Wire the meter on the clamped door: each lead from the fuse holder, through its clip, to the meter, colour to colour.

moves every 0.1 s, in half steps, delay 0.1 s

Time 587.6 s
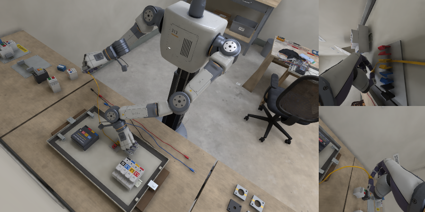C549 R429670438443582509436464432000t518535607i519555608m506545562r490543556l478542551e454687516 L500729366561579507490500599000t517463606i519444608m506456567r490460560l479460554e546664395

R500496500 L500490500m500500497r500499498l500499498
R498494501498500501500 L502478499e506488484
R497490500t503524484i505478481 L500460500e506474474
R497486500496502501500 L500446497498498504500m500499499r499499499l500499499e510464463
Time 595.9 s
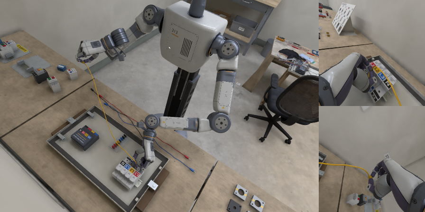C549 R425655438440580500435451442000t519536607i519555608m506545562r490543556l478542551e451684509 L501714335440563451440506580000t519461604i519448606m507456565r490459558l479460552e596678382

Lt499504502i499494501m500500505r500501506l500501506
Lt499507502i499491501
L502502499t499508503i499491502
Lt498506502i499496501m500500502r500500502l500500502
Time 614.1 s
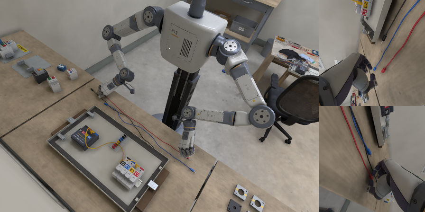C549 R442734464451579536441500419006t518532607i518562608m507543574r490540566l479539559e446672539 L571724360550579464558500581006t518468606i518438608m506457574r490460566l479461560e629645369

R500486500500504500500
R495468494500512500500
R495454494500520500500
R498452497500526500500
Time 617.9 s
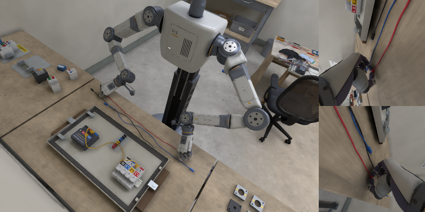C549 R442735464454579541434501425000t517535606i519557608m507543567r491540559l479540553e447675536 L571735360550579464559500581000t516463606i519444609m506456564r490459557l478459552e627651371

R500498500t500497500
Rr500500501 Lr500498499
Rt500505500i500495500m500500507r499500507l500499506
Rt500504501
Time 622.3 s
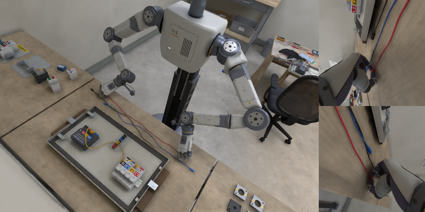C549 R442735464454579541434501425000t517535607i519555609m506543574r490540566l478539560e447675536 L571734360550579464559500581000t520464606i519444608m506455563r490457556l478458551e627651370

Rt503521485i504481484m500500497r500500497
Rt503523484i505479483m500500497l501501497
Rt503524484i505478483m500500497r500500497l501500497
Rt503522485i505479484m500500497
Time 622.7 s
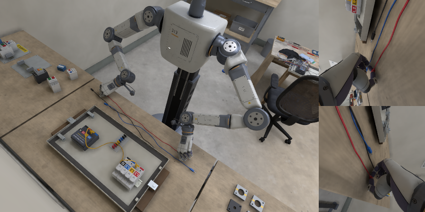C549 R442735464454579541434501425000t517536606i519555608m506543570r491540563l479540556e447675536 L571734360550579464559500581000t520464606i519444608m506455563r490457556l478458551e627651371

Rt503518489i504482488m500500497r499500497l500500498
Rt502514492i503486491m500500497r499500497l500500498
Rt501509495i502490494r500500498
Rt500503498i501497498m500500501r500500501l501500500
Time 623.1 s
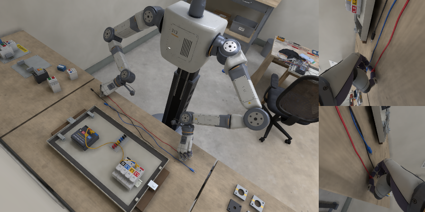C549 R442735464454579541434501425000t517536606i519555609m506543567r490540559l479540554e447675536 L571734360550579464559500581000t520464606i519444608m506455563r490457556l478458551e627651370

Rt500499500i500501500r501500502l501500501 Lt502477484
Rt500497500i500503500
Rt500496501i499504500r500500501l500500501
Rt500497500
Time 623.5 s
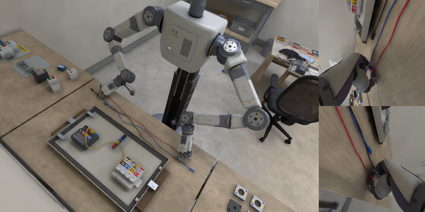C549 R442735464454579541434501425003t517533606i518558609m506543568r491540561l479540555e447675536 L571734360550579464559500581000t520464606i519444608m506455563r490457556l478458551e627651370

Rt501500500i499503500m500500502r499500502l500500502
Rt500501500
R500498500t500505500i501494499m500500506r500500504l500499504
Rt500505500i501494499
Ri501494500l500500502
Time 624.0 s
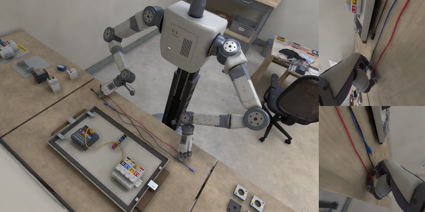C549 R442735464454579541434501425001t517534607i518557608m506543572r490540565l479539558e447675536 L571734360550579464559500581000t520464606i519444608m506455563r490457556l478458551e627651370

Rt501502498i501496498
Rt502511493i503488492m500500497r499501498l500501498
Rt503520486i504481485r500500497
Rt503523484i505479483m500500497r500500497l501500497
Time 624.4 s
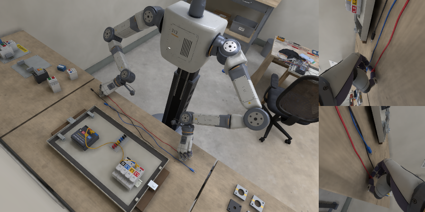C549 R442735464454579541434501425000t518535606i519555608m506543573r490540565l479539558e447675536 L571734360550579464559500581000t520464606i519444608m506455563r490457556l478458551e627651370

Rt503524484i506478483m500500497r500500497l501501498
Ri505478483m500500497r500500497l501501498 Lt501477484
Rt503524483m500500497r500500497l500500498
Rm500500497r500500497l500500498
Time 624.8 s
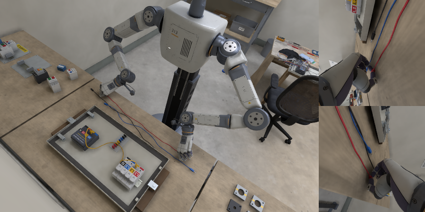C549 R442735464454579541434501425000t518536607i519555608m507543568r490540561l479540555e447675536 L571734360550579464559500581000t520464606i519444608m506455563r490457556l478458551e627651370

hold
R500496500m500500497r500501497l500501498 L500496500
R500486500 L500486500
R499468498498500501500 L498466497498498501500e505480494
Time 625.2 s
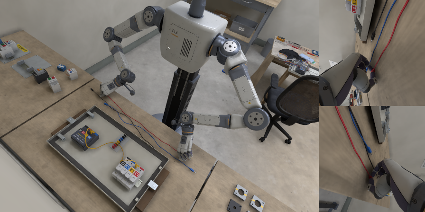C549 R442734464454579541434501425000t518536607i519555608m507543565r490541558l479541553e447674536 L571734360550579464559500581000t520464606i519444608m506455563r490457556l478458551e627650370

R495446494496500501500i505477482m500501498r499501499l500501498 L493444493499496506500
R489424481492500503500 L478426484500490517500
R479406464486502505500e477478485 L458412469501480536500
R470396445479502508500m500501499r500502499e474480474 L439402453500472552500
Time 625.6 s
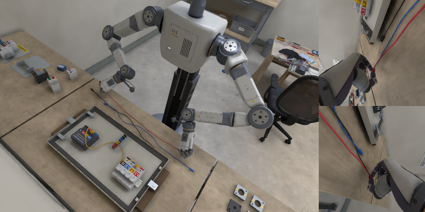C549 R440720460453580537433495426000t518536607i519555609m507544563r490542556l478542551e444671535 L567720357542584467553507585000t520464606i519444608m506455563r490457556l478458551e631644370

R462392434474502509500e477482468 L427400444503468562500
R461392432474502509500e480486465 L422406443502464568500
R466390436473504510500e482488461 L417418444501462570500
R474394447474504509500 L414446453500462572500
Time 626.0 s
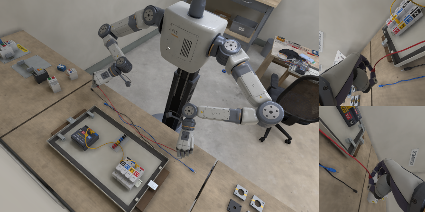C549 R432699447449583524433479429000t518536607i519555609m507545563r490543556l478542551e439668529 L550702347509596474524523594000t520464606i519444608m506455563r490457556l478458551e632639369

R485398459477502509500 L410474461501460573500
R495404472479502508500 L410502471501460573500t500477484i506522481e454542494
R498406477479502508500 L408514475501460573500e446552497
R499408478479502508500 L408520478499462574500e441560503
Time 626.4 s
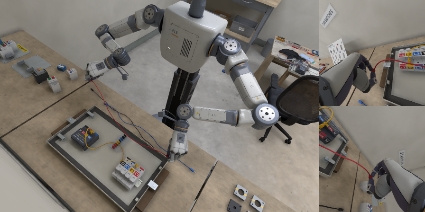C549 R430681440445582513433466434000t518536607i519555609m507545563r490543556l478542551e437666523 L533700341473592473490525596000t520464606i519444608m506455563r490457556l478458551e624646368

R500408480480500507500 L408522478499460574500e435568510
R502414482483500507500 L416526479502464568500e435564512
R501424484485502506500 L428528483501470556500e441564518
R502442486488502504500 L447532484501480539500e457564526
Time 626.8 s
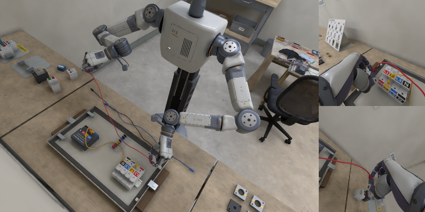C549 R430663436441581503435454440000t518536607i519555609m507545563r490543556l478542551e435664516 L515703336441572462457512589000t520464606i519444608m506455563r490457556l478458551e611659370

R501458492 L468536486500490520500e473550524
R504474495 L487534489499496508500e487534519
R504484499 L495526494e492522513
R503492500 L498516497e497516510
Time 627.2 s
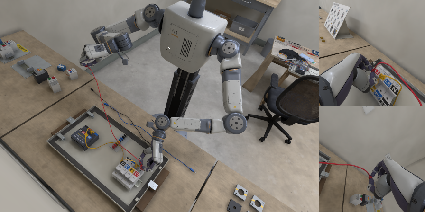C549 R431656434440580500435451442000t518536607i519555609m507545563r490543556l478542551e434662511 L508710333435563458449505586000t520464606i519444608m506455563r490457556l478458551e607667374

R500496500
hold
hold
hold
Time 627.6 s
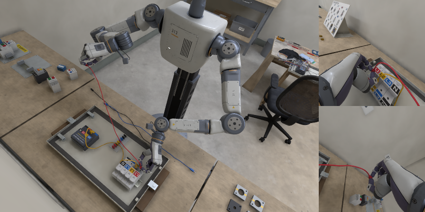C549 R431655434440580500435451442000t518536607i519555609m507545563r490543556l478542551e434662511 L508711333435563458450505586000t520464606i519444608m506455563r490457556l478458551e607668375

hold
hold
hold
hold
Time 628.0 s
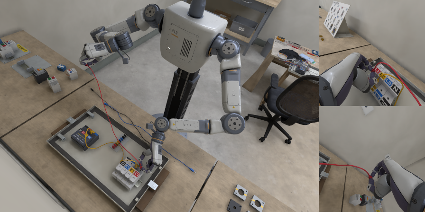C549 R431655434440580500435451442000t518536607i519555609m507545563r490543556l478542551e434662511 L508711333435563458450506586000t520464606i519444608m506455563r490457556l478458551e607668375

hold
Lt499478484
L500502500
L500506500
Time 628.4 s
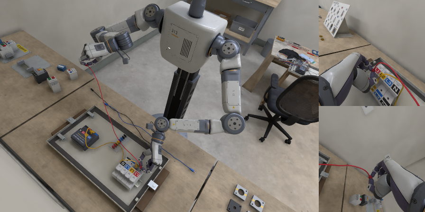C549 R431655434440580500435451442000t518536607i519555609m507545563r490543556l478542551e434662511 L508711333435563458450506586000t518464607i519444608m506455563r490457556l478458551e607668375

L500512500
L500514500
L500514500e500516510
L500514500e501520514
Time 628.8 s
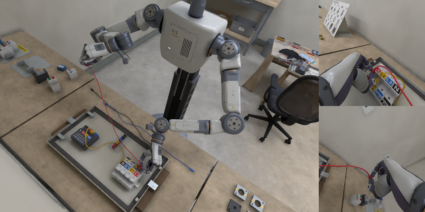C549 R431655434440580500435451442000t518536607i519555609m507545563r490543556l478542551e434662511 L508713333435563458450506586000t515463606i519444608m506455563r490457556l478458551e607670376

L501514502e501520514
L501516502e500512510
hold
hold
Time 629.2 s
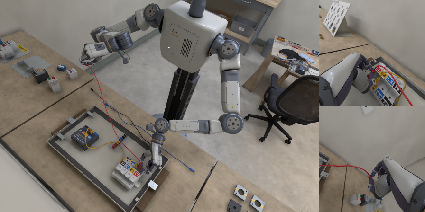C549 R431655434440580500435451442000t518536607i519555609m507545563r490543556l478542551e434662511 L508714333435562457449506586000t515464606i519444608m506455563r490457556l478458551e607672378

hold
hold
L500510497
L502512499
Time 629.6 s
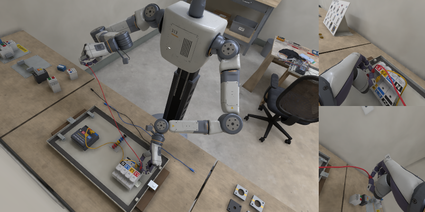C549 R431655434440580500435451442000t518536607i519555609m507545563r490543556l478542551e434662511 L508715333435563458450506586000t515464606i519444608m506455563r490457556l478458551e607672378

L502516499
L500520497
L500522497
L502524499t505478486
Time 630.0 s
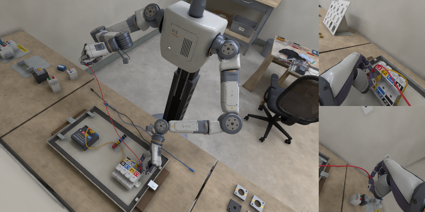C549 R431655434440580500435451442000t518536607i519555609m507545563r490543556l478542551e434662511 L508716333434562457450506586000t515464606i519444608m506455563r490457556l478458551e607673378

L502528499
L502532499e497516512
L499526498e498516511
L497518500502500499500t501476484i505521483
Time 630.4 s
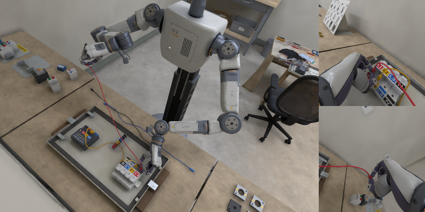C549 R431655434440580500435451442000t518536607i519555609m507545563r490543556l478542551e434662511 L509719333435562457449506586000t519465606i519446606m506455563r490457556l478458551e607674380

L497514500t501477484i505520485
hold
hold
L500510500t500487493i502511493
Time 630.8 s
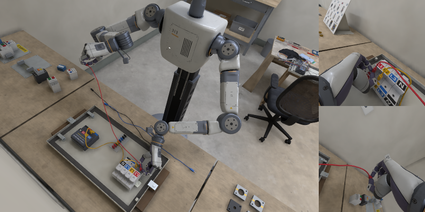C549 R431655434440580500435451442000t518536607i519555609m507545563r490543556l478542551e434662511 L508719333434562457449505586000t519465606i519445606m506455563r490457556l478458551e607675380

L502504499t500499500i500501500
L502502499t500502500i500498500
L499498498t500504500i499497500
L496480495t500503500
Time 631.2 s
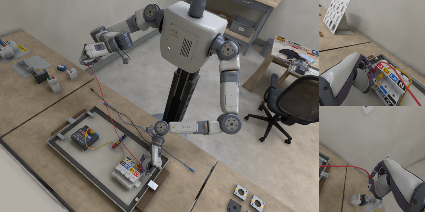C549 R431655434440580500435451442000t518536607i519555609m507545563r490543556l478542551e434662511 L509719333435563458450505586001t519466606i519444606m506455563r490457556l478458551e607675380

L493464493t499500500i500503502m500501511r500503510l501503509
L493460493t499500500i500503502
L494470495t499500500i500504501m500500509r500502508
Lt499498499i500501499
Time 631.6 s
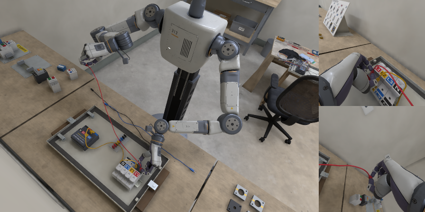C549 R431655434440580500435451442000t518536607i519555609m507545563r490543556l478542551e434662511 L507713332435563458449505586001t518467606i519445608m506457573r490460565l479461559e607673378

L499498498t500494498i501504497m500500499r500500499l500499499
L500512500t501490496i502507495m500500497r500500497l501500497
L498520501t500496501i500504501m500500501r500500501l500500501
L501524502t500502501i499498502e496502501
